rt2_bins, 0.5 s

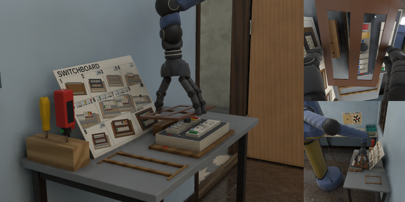R 713 -290 101, -12 3 -99, -98 17 13, 152, tips 0 -89 177, 15 89 178, -15 89 178. Camera 136 995 467, 46 -86 -23, -88 -47 -2

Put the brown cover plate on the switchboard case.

0 78 145 126 123 108 145 20 128 132 129 128 125 129 128 126 128
